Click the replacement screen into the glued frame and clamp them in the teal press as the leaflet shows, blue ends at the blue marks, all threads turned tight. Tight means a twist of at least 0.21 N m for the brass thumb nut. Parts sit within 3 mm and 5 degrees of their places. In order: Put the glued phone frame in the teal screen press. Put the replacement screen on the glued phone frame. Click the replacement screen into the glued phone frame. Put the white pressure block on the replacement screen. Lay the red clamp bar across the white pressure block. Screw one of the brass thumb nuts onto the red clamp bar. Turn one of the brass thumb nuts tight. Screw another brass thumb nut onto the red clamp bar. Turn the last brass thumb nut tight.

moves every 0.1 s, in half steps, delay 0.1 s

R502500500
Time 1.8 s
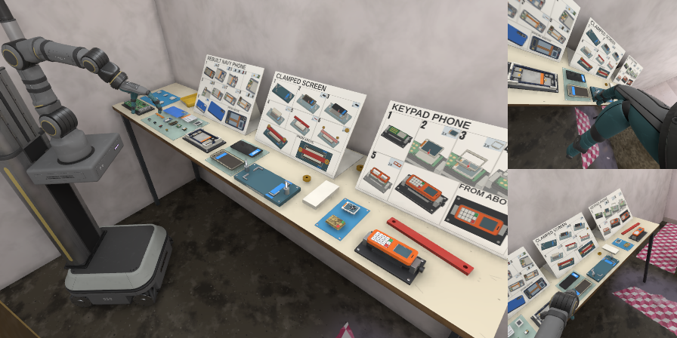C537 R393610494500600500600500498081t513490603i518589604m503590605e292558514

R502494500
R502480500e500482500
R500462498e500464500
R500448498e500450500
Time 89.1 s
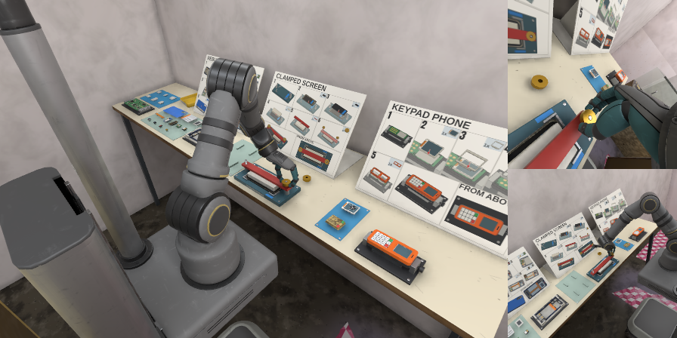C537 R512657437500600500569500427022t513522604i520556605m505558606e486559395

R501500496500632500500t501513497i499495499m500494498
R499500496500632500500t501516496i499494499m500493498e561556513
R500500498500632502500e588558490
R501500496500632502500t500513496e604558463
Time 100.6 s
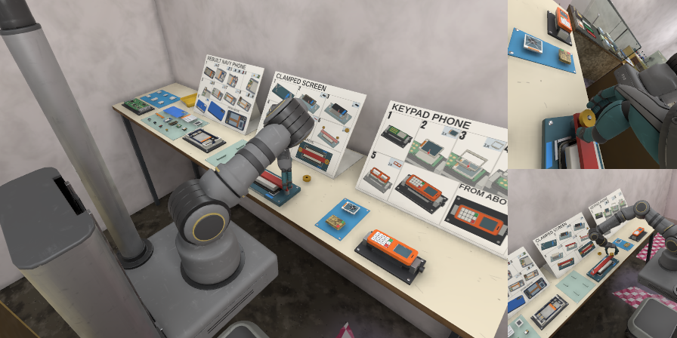C537 R512657437499600500517500401038t512514604i520565606m505565605e511578391

R498498500502366500500
R500498500500368500500
R500498500500368498500
R500498498500368500500
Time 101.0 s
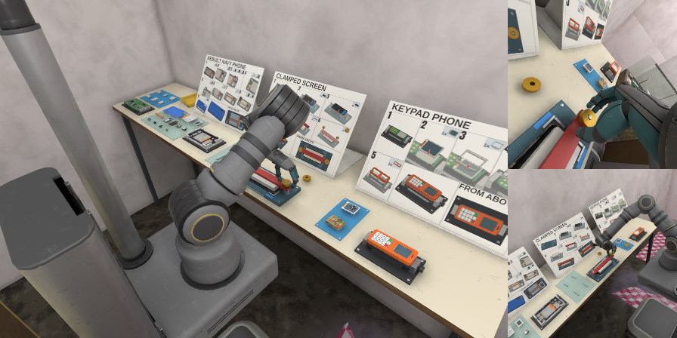C537 R512657437500600500586500448038t512514604i520565606m505565605e508568385

R500498498500368500500
R500500498500368500500e496450410
R500500498500368500500
R500500498500368502500e495468400
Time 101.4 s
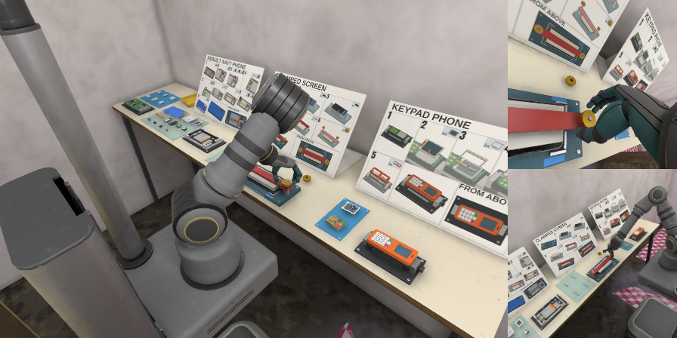C537 R511657437500600499595500531038t512514604i520565606m505565605e507559370

R499498496500368502500
R501500498500368502500
R501500498500370502500
R504500501503378503500
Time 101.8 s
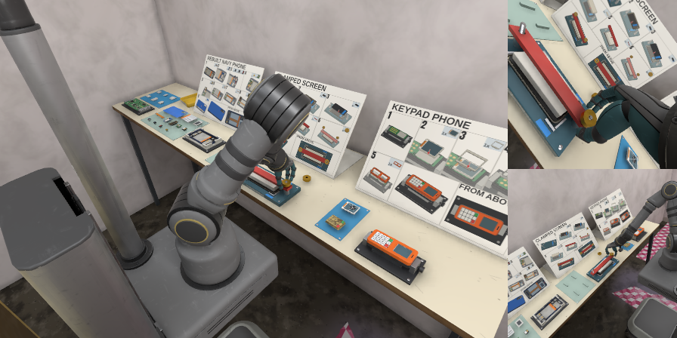C537 R511657436500600498539502592038t512514604i520565606m505565605e504554357

R505494503505384503500e450470554
R507490504505382503500
R506494500500376502500
R507500496498370500500
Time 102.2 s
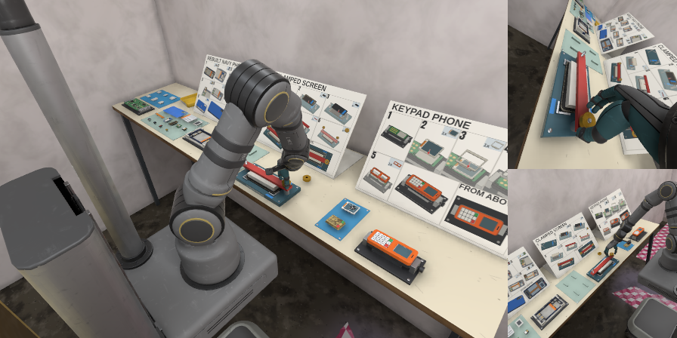C537 R511656437500600501464499593038t512514604i520565606m505565605e499552366

R508502498498368500500
R508500500500368500500
R507500502500368500500
R505500503500368500500
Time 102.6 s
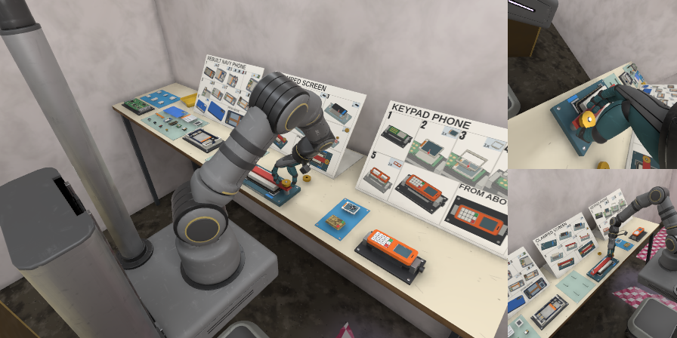C537 R511656436500600501406500533038t512514604i520565606m505565605e508562375

R505500503498368500500
R503500505498368500500
R503500505500370500500
R501500506500368500500
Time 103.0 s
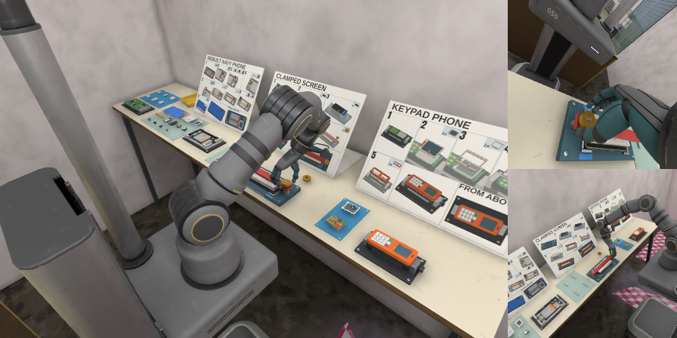C537 R512657436499600500413499451038t512514604i520565606m505565605e510572387

R501500506500372498500
R500500506500392498500
R499500504502418500500
R499500504502454500500
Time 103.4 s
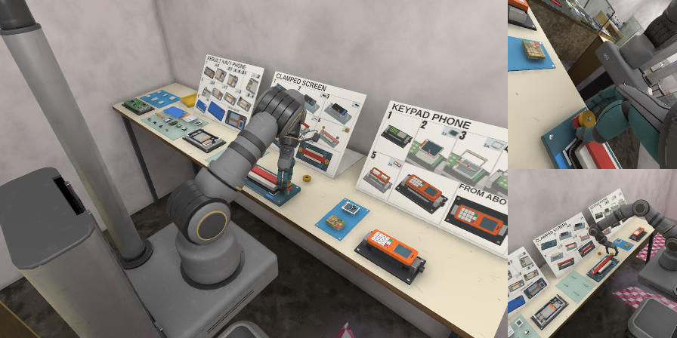C537 R512657436500600500466499406038t512514604i520565606m505565605e505574394

R499500502500480500500
hold
R500500500500500500500
hold
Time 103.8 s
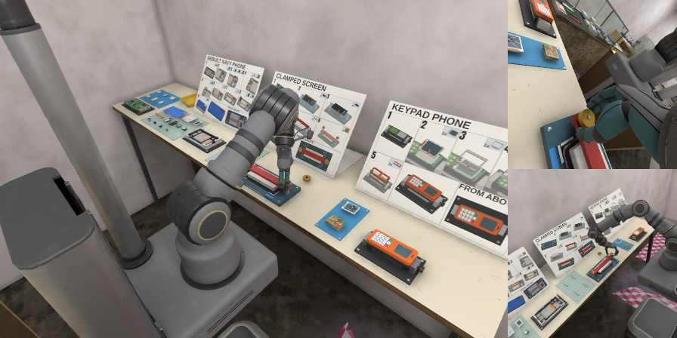C537 R512657437500600500475500403038t512514604i520565606m505565605e504574395

R502498500t500503500i500497500m500497500
Rt500505500i500494500m500495500
R502498500500498500500t500505500i500494500m500495500
Rt500504500i500494500m500495500
Rt500504500m500496500
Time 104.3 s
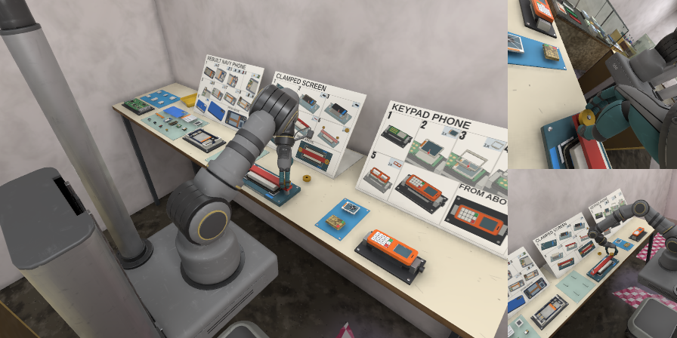C537 R512656437500600500475500403027t512519604i520558606m505559605e504573395

Rt500499500i500498500m500499500
R502500500500506500500t501512497i499493498m500494498
R502500500500526500500t503525491i498487495m500489495
R501500498500552500500t503528489i498485495m500487494
R501500498502584500500t503525491i498487496m499488495
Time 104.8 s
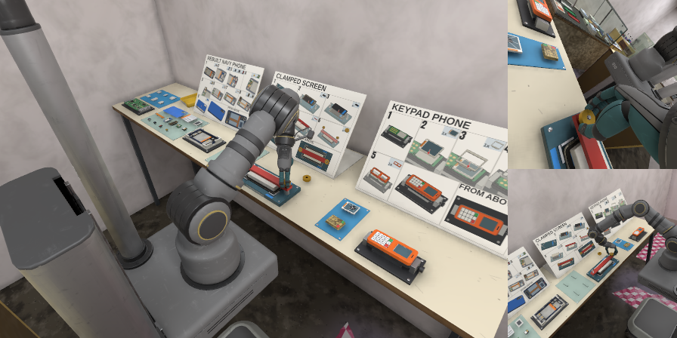C537 R512657437500600499466499406021t513522604i520556605m505557605e505574394

R500498498500612500500t502518494i498490497m499490496
R500498498500628500500t502514496i499492498m500492498
R500498498500632502500t501511497i499493498m500494498
R500498498500632502500t501509498i499495499m500496499
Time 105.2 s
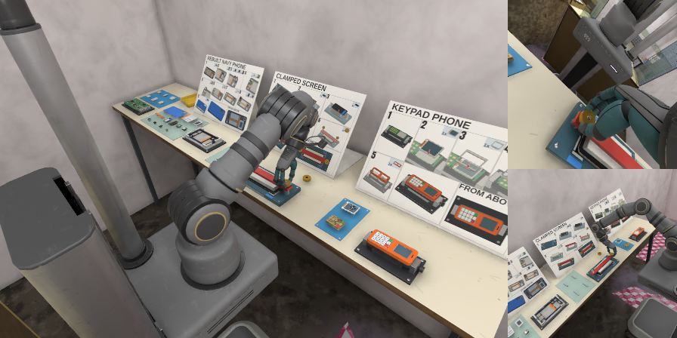C537 R512657436500600500413500450021t513522604i520555605m505557605e510572386

R500498498500634502500t501508499i499496499
R500498500500634500500
R500498500500632500500t501510498i499495499
R500500500500632500500
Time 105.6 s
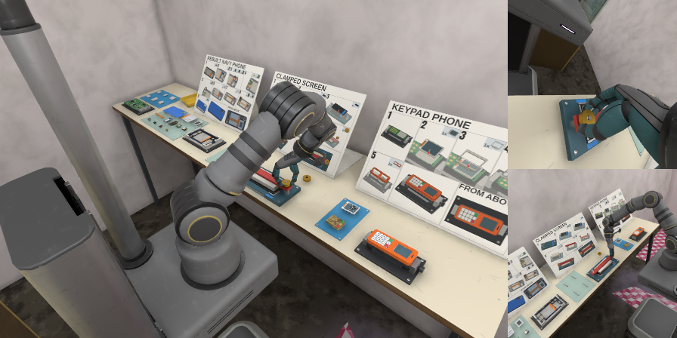C537 R512657436500600500406500533023t512521604i520556605m505557605e508562373

R500500502500632500500t501509498
R500500502500634500500i499496499
R501498504502632500500t501508498m500497499
R500500502502632500500t501508498i499497499
